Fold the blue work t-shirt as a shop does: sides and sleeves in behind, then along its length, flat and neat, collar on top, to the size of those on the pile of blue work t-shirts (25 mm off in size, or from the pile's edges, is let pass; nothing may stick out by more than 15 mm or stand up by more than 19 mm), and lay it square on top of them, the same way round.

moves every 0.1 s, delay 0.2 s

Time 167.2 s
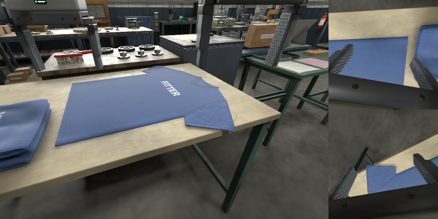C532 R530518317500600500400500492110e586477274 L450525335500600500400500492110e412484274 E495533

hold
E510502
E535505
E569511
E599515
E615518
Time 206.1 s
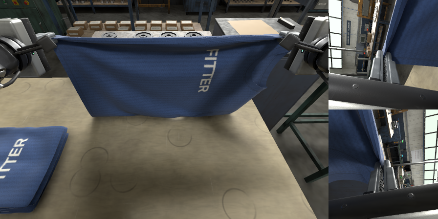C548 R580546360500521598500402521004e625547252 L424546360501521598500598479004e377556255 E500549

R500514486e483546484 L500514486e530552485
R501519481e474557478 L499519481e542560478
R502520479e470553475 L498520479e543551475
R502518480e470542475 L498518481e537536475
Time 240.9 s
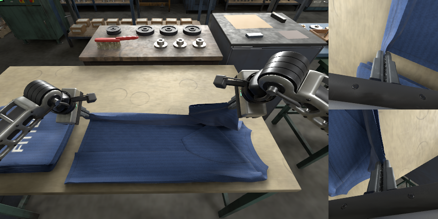C548 R552590334500588547501453588003e608565272 L424616349501589546499546411003e393577261 E500549

R500525474 L500510491504500500500
R500525478 L500511491504499500500
R500525481 L500511492504500500500
R500525483 L500510493504500500500
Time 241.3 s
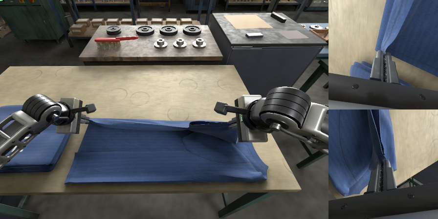C548 R552600323500588547501453588003e612567263 L424620345501586551499551414003e390578254 E500549

R500525485 L499510494504500500500e502505487
R499523488 L499509495503500500500e502505489
R499522490 L500508496502500500500
R499519493 L500507497502500500500
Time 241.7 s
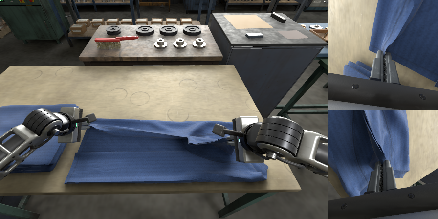C548 R552612316500588547501453588003e614568255 L424625342501583556499556417003e390579247 E500549

R499515495 L501507498502500500500
R500509497501500500500 L500504499
hold
hold
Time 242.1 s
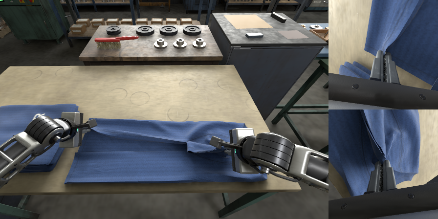C548 R552619313500588547501453588003e614570252 L424627341501581558499558419003e390580245 E500549

hold
hold
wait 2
L500500501501500500500
hold
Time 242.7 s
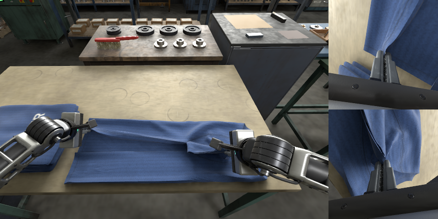C548 R552619313500588547501453588003e614570251 L424627340501581558499558419003e390580244 E500549

L500500500
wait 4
R499495504
R499490508
R499487511
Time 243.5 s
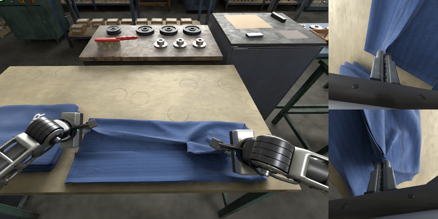C548 R552619313500588547501453588003e614570251 L424627341501581559499559419003e390580244 E500549

R499486512 L500499501
R499484514 L500498501
R499482515 L500498502
R500480516 L500498502
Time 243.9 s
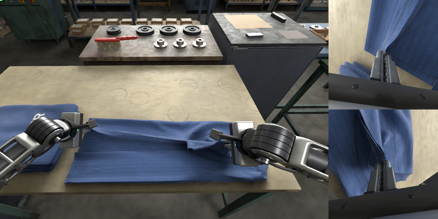C548 R551614317500588547501453588003e613570255 L424627341501581559499559419003e390580244 E500549

R499479517 L500498503
R499478518 L500497503
R499477519 L500496503
R499476520 L501493504499500500500
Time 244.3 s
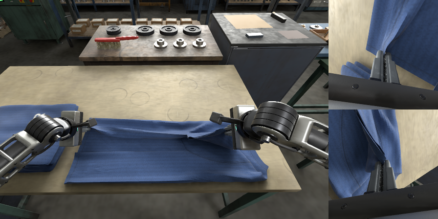C548 R551605324500588547501453588003e611569261 L424626342501581559499559419003e390580245 E500549

R499474521 L500490505498500500500
R499471522 L500484507497500500500
R498468521 L500478508497500500500
R498468521 L500474509497500500500
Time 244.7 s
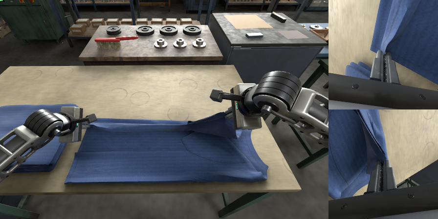C548 R551595333500588547501453588003e608567270 L424623344501582558499558418003e390580248 E500549

R499470521 L500472511497500500500
R499473521 L500473512497500500500
R499478521e494482518 L500478511497500500500
R499485519e496484514 L500485511498500500500
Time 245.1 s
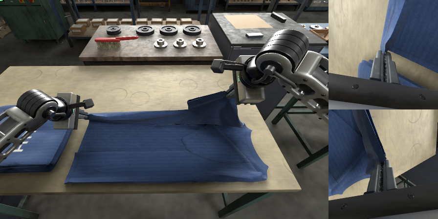C548 R550581342500588547501453588003e604563280 L424612348501584554499554416003e390577255 E500549

R500491518 L500491512498500500500
R500499517 L501498512
R500504516 L500503512
R500508514 L500507511
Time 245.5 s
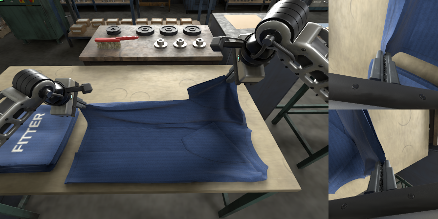C548 R550574351501588547501453588003e601557286 L424605353501586550499550414003e392575263 E500549

R500510513 L500509511
R500512511 L500511511
R500513510 L500512510
R500513509 L500511509
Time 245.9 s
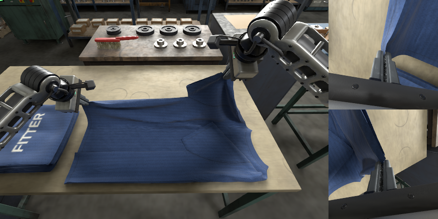C548 R550577358501588547501453588003e599558288 L424608358501587550499550413003e394576266 E500549

R500512507 L500510507
R500507504 L500506504
hold
hold
